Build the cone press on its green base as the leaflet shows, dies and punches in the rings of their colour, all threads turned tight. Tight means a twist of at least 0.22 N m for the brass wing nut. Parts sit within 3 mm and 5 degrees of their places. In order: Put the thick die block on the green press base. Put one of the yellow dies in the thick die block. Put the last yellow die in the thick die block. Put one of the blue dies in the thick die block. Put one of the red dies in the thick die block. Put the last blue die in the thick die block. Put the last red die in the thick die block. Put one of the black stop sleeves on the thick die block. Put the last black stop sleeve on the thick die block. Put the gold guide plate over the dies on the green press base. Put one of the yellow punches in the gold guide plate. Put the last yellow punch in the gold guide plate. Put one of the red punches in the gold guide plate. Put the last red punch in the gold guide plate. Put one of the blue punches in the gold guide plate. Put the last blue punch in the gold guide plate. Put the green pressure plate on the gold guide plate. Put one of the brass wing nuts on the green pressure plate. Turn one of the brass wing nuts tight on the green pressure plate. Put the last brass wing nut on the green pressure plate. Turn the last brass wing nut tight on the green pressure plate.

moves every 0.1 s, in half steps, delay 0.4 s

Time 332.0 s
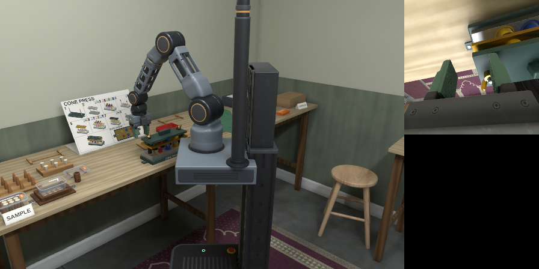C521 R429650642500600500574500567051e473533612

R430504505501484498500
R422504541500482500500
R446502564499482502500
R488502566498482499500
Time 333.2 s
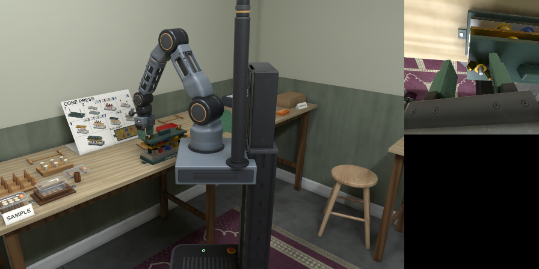C521 R434650639500600500547500588052e474533611

R500502500500500500464
hold
hold
hold
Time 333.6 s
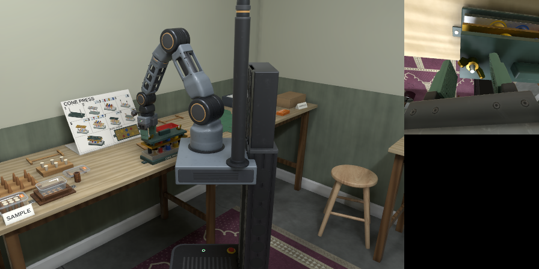C521 R435650641500600500547500588052e475533612

hold
hold
hold
hold
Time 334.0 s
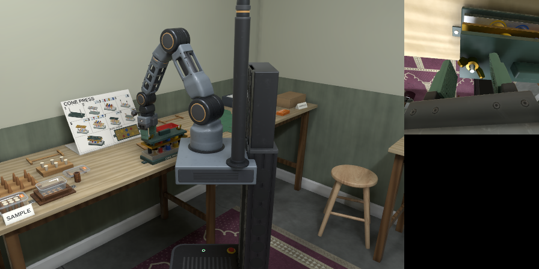C521 R435650641500600500547500588052e475533612

R500502500500502500500
R500502500500530500500
R500502500500566500500
R500502500500596500500
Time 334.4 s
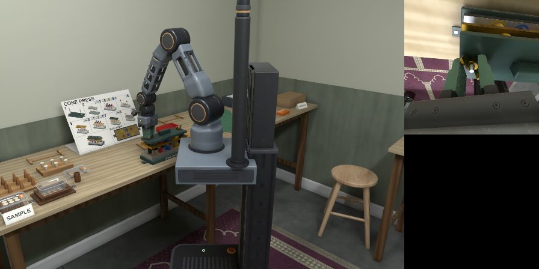C521 R435650641500600500547500588018e475533612

R498502499500608500500
R498502499500602500500
R498502499500588500500
R498502499500568500500
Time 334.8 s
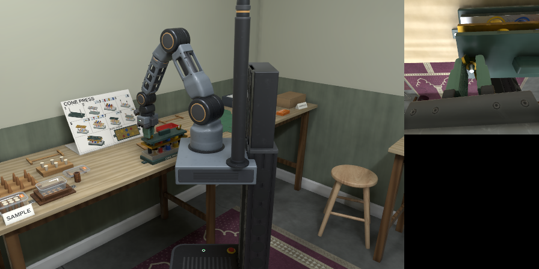C521 R435650641500600500565500576016e475533612

R500502500500550500497
R501502498500530500500
R499502497500514500505
hold
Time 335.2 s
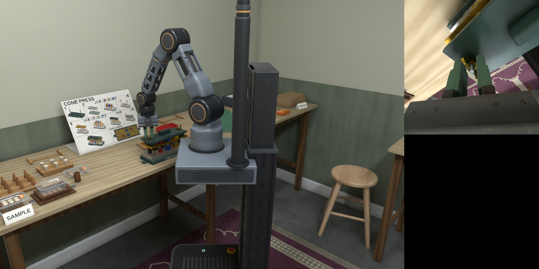C521 R435650641500600500600500509018e475533612

hold
hold
hold
R500502500500500500500
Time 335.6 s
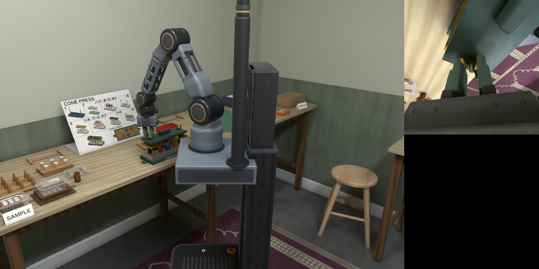C521 R435650641500600500600500492019e475533612

hold
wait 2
R498502499500502500540
R498502499500504500540
R498502499499506502540
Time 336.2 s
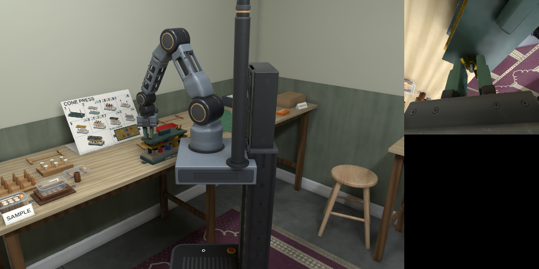C521 R435650641501600500600500493018e475533612

R498502499499504502540
R500502500500502500540
R500502500500500500540
R500502500500500500540
R502502501500500500538
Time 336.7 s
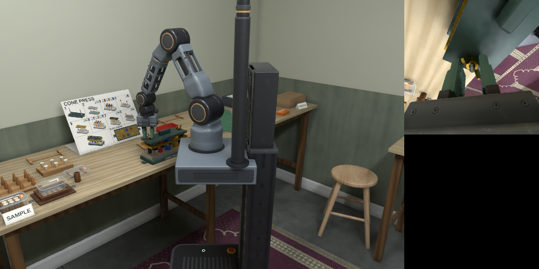C521 R435650641500600500600500492029e475533612

hold
hold
hold
hold
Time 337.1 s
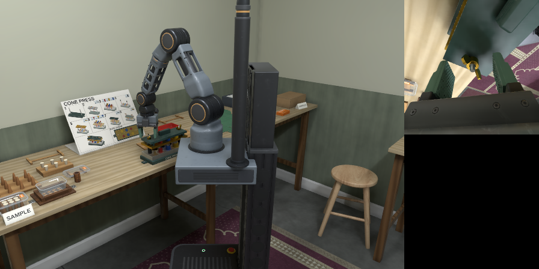C521 R435650641500600500600500491065e475533612

hold
hold
R500498500
R500484500
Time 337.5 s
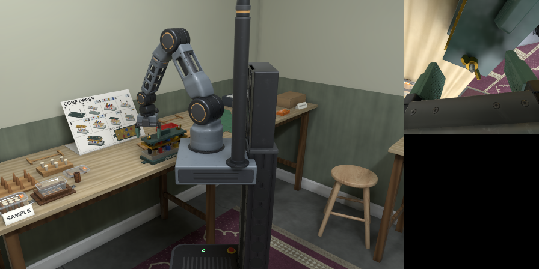C521 R435650641500600500600500491094e475533612

R501466498
R509450493
R517440487
R526426480
R532420475
R529434476
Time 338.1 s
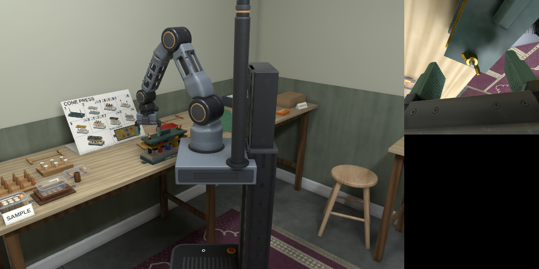C521 R435647641500600500600500491094e477531610

R523456483
R509480493
R503496497
hold
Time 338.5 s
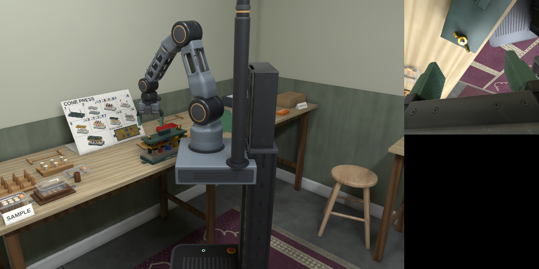C521 R440632637500600500600500491094e490524600

hold
hold
hold
hold
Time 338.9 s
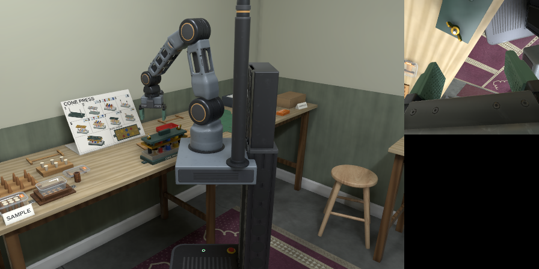C521 R443625635500600500600500491094e495523595

hold
hold
hold
hold
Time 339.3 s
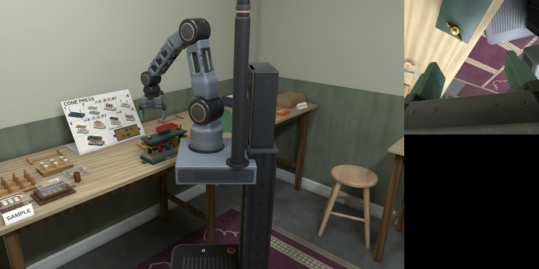C521 R443625635500600500600500491094e495523596

hold
hold
hold
hold
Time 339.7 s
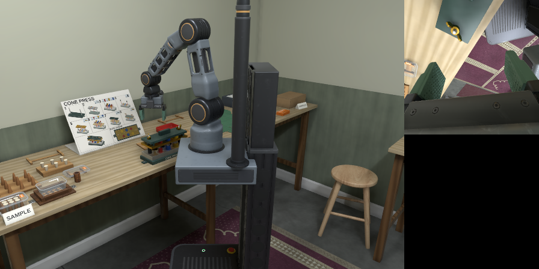C521 R443625635500600500600500491094e495523596

done
